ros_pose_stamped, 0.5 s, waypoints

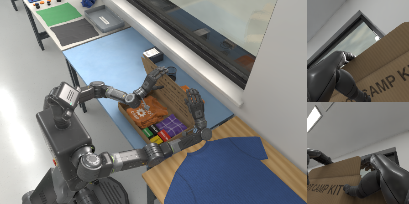R 659 -146 357, 32 94 11, -21 -4 98, 62, tips 30 12 124, 18 89 126, 4 90 125, -12 92 122, -27 93 108. L 627 32 365, 98 1 -17, -17 0 -98, 96, tips 15 12 123, 22 -108 123, 4 -106 125, -13 -107 122, -28 -105 102. Base. Camera -72 -850 1385, 39 55 -74, 82 -57 1
right_pose: {position: {x: 0.6586, y: -0.1460, z: 0.3567}, orientation: {x: 0.047, y: 0.666, z: 0.719, w: 0.191}}
right_gripper: {position: 0.0623}
right_thumb: {thumb_x: 0.0305, thumb_y: 0.0120, thumb_z: 0.1240}
right_index: {index_x: 0.0178, index_y: 0.0887, index_z: 0.1257}
right_middle: {middle_x: 0.0040, middle_y: 0.0900, middle_z: 0.1251}
right_ring: {ring_x: -0.0122, ring_y: 0.0918, ring_z: 0.1215}
right_little: {little_x: -0.0274, little_y: 0.0927, little_z: 0.1080}
left_pose: {position: {x: 0.6266, y: 0.0318, z: 0.3654}, orientation: {x: -0.546, y: 0.537, z: -0.452, w: 0.457}}
left_gripper: {position: 0.0960}
left_thumb: {thumb_x: 0.0146, thumb_y: 0.0118, thumb_z: 0.1226}
left_index: {index_x: 0.0217, index_y: -0.1076, index_z: 0.1231}
left_middle: {middle_x: 0.0042, middle_y: -0.1058, middle_z: 0.1253}
left_ring: {ring_x: -0.0130, ring_y: -0.1068, ring_z: 0.1219}
left_little: {little_x: -0.0281, little_y: -0.1045, little_z: 0.1021}
base: {forward: 0.0000, left: 0.0000, turn_left: 0.000}

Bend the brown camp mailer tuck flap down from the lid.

right_pose: {position: {x: 0.6586, y: -0.1452, z: 0.3551}, orientation: {x: 0.042, y: 0.664, z: 0.719, w: 0.201}}
right_gripper: {position: 0.0707}
right_thumb: {thumb_x: 0.0155, thumb_y: 0.0049, thumb_z: 0.1249}
right_index: {index_x: 0.0205, index_y: 0.0892, index_z: 0.1257}
right_middle: {middle_x: 0.0041, middle_y: 0.0897, middle_z: 0.1251}
right_ring: {ring_x: -0.0123, ring_y: 0.0916, ring_z: 0.1215}
left_pose: {position: {x: 0.6238, y: 0.0313, z: 0.3494}, orientation: {x: -0.549, y: 0.536, z: -0.454, w: 0.452}}
left_gripper: {position: 0.0912}
left_thumb: {thumb_x: 0.0148, thumb_y: 0.0100, thumb_z: 0.1235}
left_index: {index_x: 0.0205, index_y: -0.1025, index_z: 0.1249}
left_middle: {middle_x: 0.0037, middle_y: -0.1066, middle_z: 0.1253}
left_ring: {ring_x: -0.0130, ring_y: -0.1067, ring_z: 0.1220}
left_little: {little_x: -0.0281, little_y: -0.1047, little_z: 0.1022}
base: {forward: 0.0001, left: 0.0002, turn_left: 0.000}
